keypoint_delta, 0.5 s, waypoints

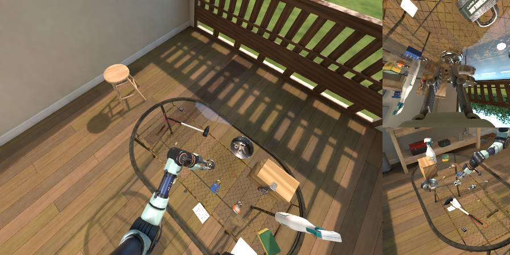R 76 758 96, 59 81 -6, -12 16 98, 21. Base. Camera 842, 0 92 40, 100 0 0

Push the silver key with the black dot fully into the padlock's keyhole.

R526513507479512494503499486 B500500500
